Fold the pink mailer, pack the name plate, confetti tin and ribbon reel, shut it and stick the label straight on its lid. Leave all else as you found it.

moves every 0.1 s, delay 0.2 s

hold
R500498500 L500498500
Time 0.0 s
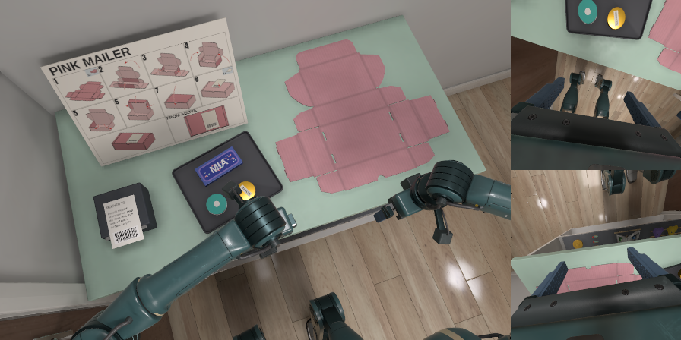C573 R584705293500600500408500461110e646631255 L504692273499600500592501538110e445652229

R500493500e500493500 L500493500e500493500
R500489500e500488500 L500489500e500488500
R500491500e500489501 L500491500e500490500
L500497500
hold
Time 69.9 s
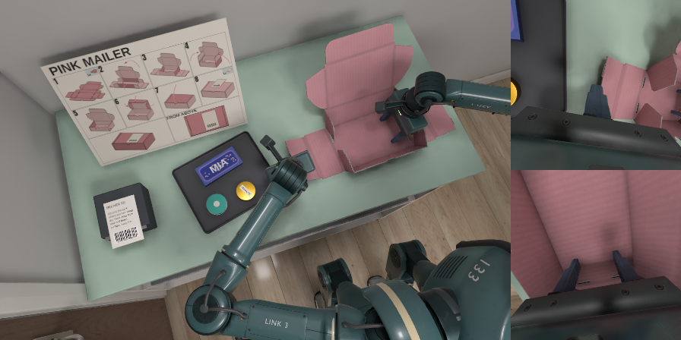C573 R595737356491600497466499594060e671677336 L527732329515588545589468533000e482683240

L517492508506500483500
L516492508504500489500
L518494508502500495500
L521497509500500499500
L522500509498500502500
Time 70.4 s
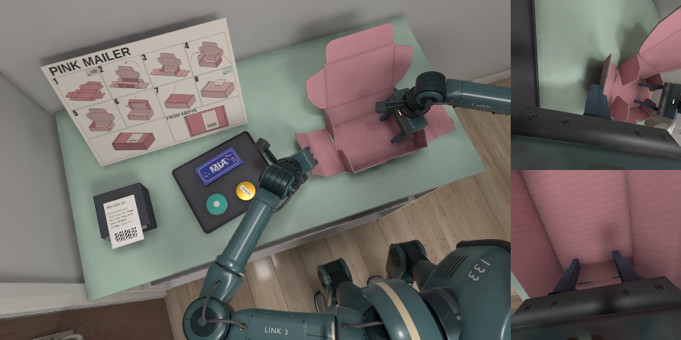C573 R595737356491600497466499594060e671677336 L535727332537576554577442528000e481682235

L523505509497500505500
L516506507498500506500
L484495495499500501500
L452486484500500497500
L446497483501500498500
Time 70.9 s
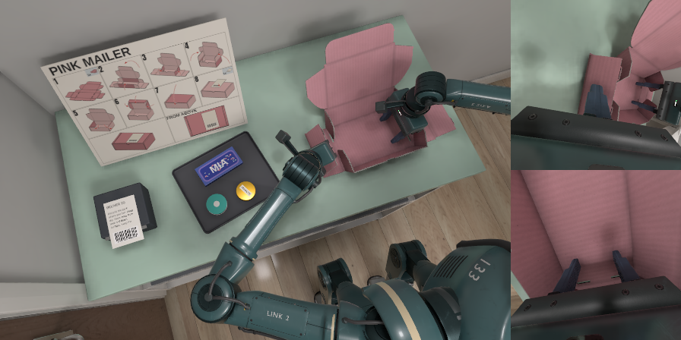C573 R596737356491600497466500594060e671677336 L544727336533579552580447529000e484686245

L459515488500500501500
L478516494499500502500
hold
L499502501
hold
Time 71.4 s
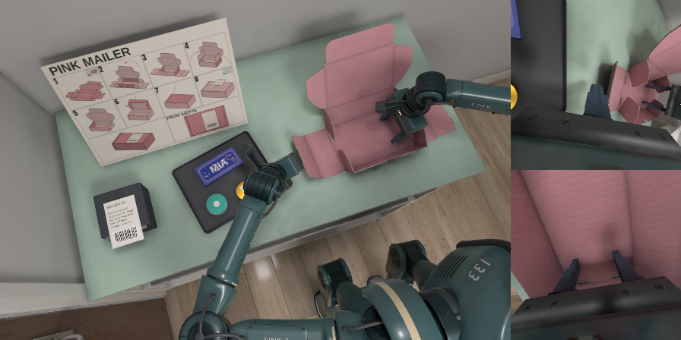C573 R595737356491600497466499594060e671677336 L524728328534578553579446529000e481679229

hold
hold
L499502503
L499503503
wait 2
L500501502
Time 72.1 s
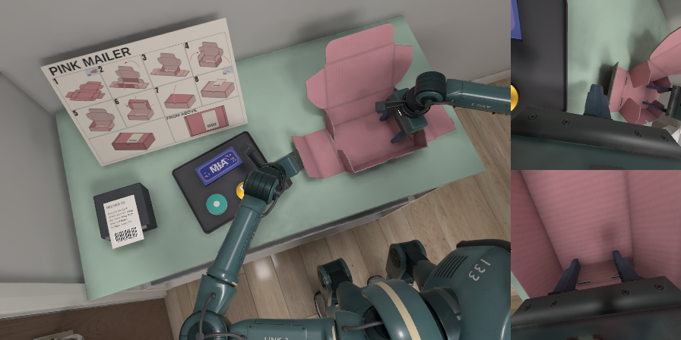C573 R595737356491600497466500594060e671677336 L524728329533578552579447529000e481679229

hold
L501511502496500507500
L503528503491500520500
L512530507491500523500
L525516512495500515500e509516540
L531506513496500511500
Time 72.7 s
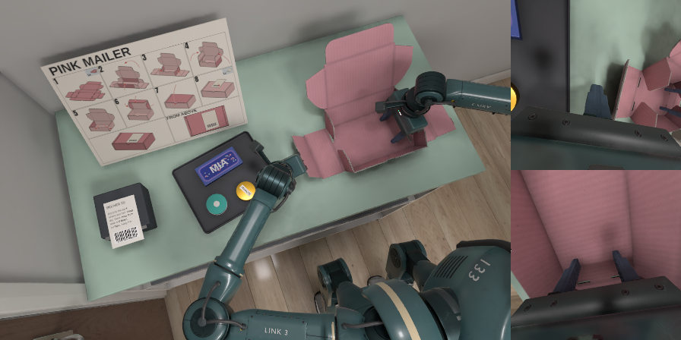C573 R595737356491600497466499594060e671677336 L525735329519587546588464532000e481682235

L528504511493500517500
L521505508492500520500
L513504506494500516500
L507501504497500509500
L505495503
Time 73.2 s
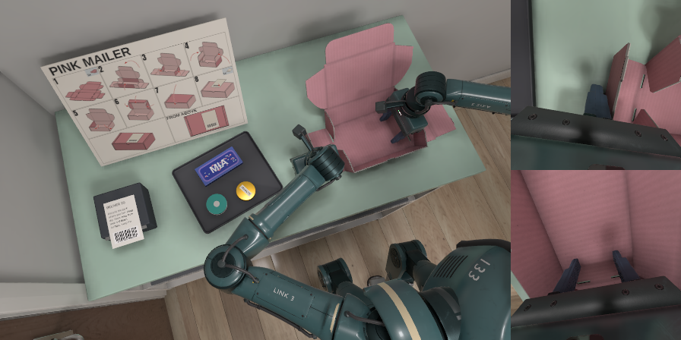C573 R595737356491600497466500594060e671677336 L538738334492593537594494534000e489690259

L505491503
L507488504
L509487505
L510487505
L512488506
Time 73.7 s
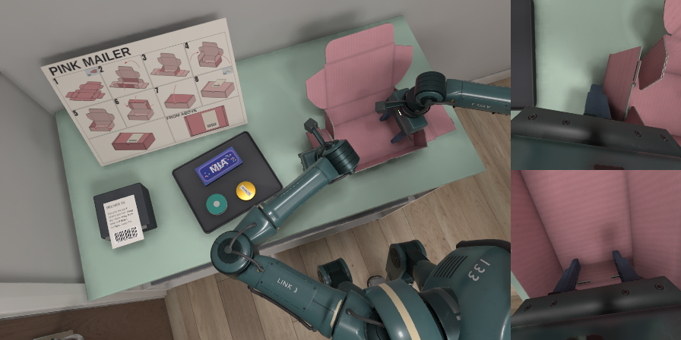C573 R595737356491600497466499594060e671677336 L541733335487593535594500535000e492689266

L513489506
L515491507
L518493508
L521496509
L522500510
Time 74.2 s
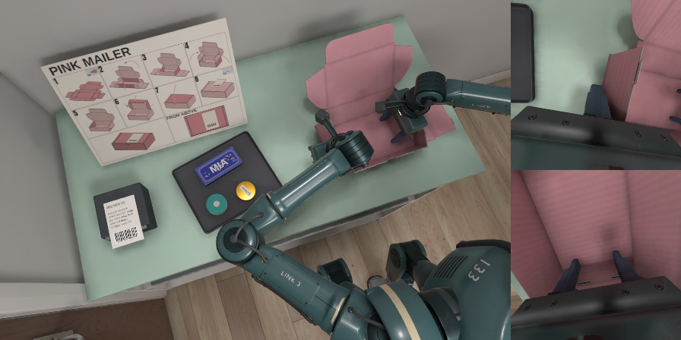C573 R595737356491600497466499594060e671677336 L546726337486593535594501535000e495687271

L511501506500501496500
L491499498502500491500
L475498492505500486500
L469497491506500483500
L470498491506500484500
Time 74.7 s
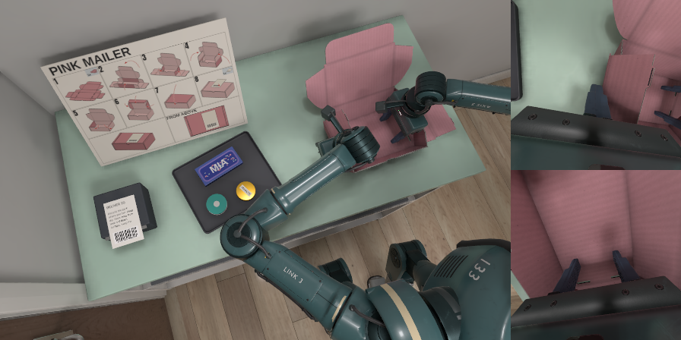C573 R595737356491600497466500594060e671677336 L550724338494593537593492535000e496687274

L472499492506500485500
L479500495504500489500
L490500499
L498501501
hold
